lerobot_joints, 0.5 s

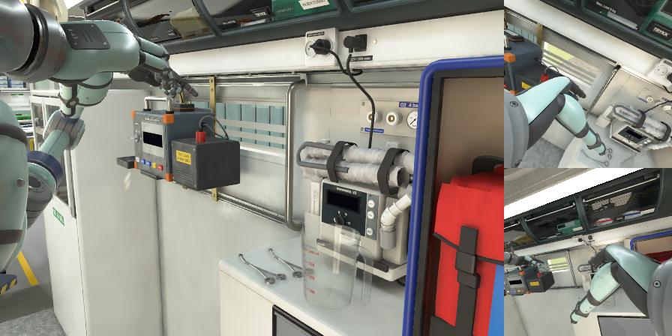R joints 82 21 -14 108 -88 83 -123, 411 -38 435, -25 81 -54, 76 51 42, 96, tips 15 -12 123, 21 106 124, 4 106 125, -13 107 122. L joints 50 112 10 119 89 -95 117, 344 475 423, 78 -19 -59, -20 -98 6, 71, tips 15 12 123, 15 -104 124, 6 -43 75, -10 -40 66. Torso joints 451. Camera 651 -529 436, -13 97 -19, 99 13 0
{"right_j1.pos": 81.7, "right_j2.pos": 20.9, "right_j3.pos": -13.7, "right_j4.pos": 108.3, "right_j5.pos": -87.8, "right_j6.pos": 83.1, "right_j7.pos": -123.1, "right_grip.pos": 100, "right_thumb_x.pos": 14.9, "right_thumb_y.pos": -12.0, "right_thumb_z.pos": 123.1, "right_index_x.pos": 21.1, "right_index_y.pos": 105.6, "right_index_z.pos": 124.2, "right_middle_x.pos": 3.9, "right_middle_y.pos": 106.3, "right_middle_z.pos": 125.3, "right_ring_x.pos": -12.6, "right_ring_y.pos": 106.7, "right_ring_z.pos": 121.6, "left_j1.pos": 49.8, "left_j2.pos": 112.3, "left_j3.pos": 9.8, "left_j4.pos": 118.6, "left_j5.pos": 88.8, "left_j6.pos": -95.1, "left_j7.pos": 116.6, "left_grip.pos": 74, "left_thumb_x.pos": 15.2, "left_thumb_y.pos": 11.8, "left_thumb_z.pos": 123.1, "left_index_x.pos": 15.1, "left_index_y.pos": -104.2, "left_index_z.pos": 124.2, "left_middle_x.pos": 5.9, "left_middle_y.pos": -43.4, "left_middle_z.pos": 74.6, "left_ring_x.pos": -9.8, "left_ring_y.pos": -40.4, "left_ring_z.pos": 66.4, "t1.pos": 451.0}

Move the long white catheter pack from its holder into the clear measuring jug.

{"right_j1.pos": 81.5, "right_j2.pos": 21.1, "right_j3.pos": -13.5, "right_j4.pos": 108.8, "right_j5.pos": -87.6, "right_j6.pos": 83.1, "right_j7.pos": -122.9, "right_grip.pos": 100, "right_thumb_x.pos": 14.9, "right_thumb_y.pos": -12.0, "right_thumb_z.pos": 123.1, "right_index_x.pos": 21.1, "right_index_y.pos": 105.6, "right_index_z.pos": 124.3, "right_middle_x.pos": 3.9, "right_middle_y.pos": 106.3, "right_middle_z.pos": 125.3, "right_ring_x.pos": -12.6, "right_ring_y.pos": 106.7, "right_ring_z.pos": 121.6, "left_j1.pos": 66.2, "left_j2.pos": 106.8, "left_j3.pos": -17.1, "left_j4.pos": 125.5, "left_j5.pos": 75.0, "left_j6.pos": -85.3, "left_j7.pos": 114.3, "left_grip.pos": 44, "left_thumb_x.pos": 15.4, "left_thumb_y.pos": -8.9, "left_thumb_z.pos": 124.3, "left_index_x.pos": 15.3, "left_index_y.pos": -84.2, "left_index_z.pos": 125.2, "left_middle_x.pos": 6.0, "left_middle_y.pos": -43.4, "left_middle_z.pos": 74.1, "left_ring_x.pos": -9.7, "left_ring_y.pos": -40.7, "left_ring_z.pos": 66.1, "t1.pos": 452.0}
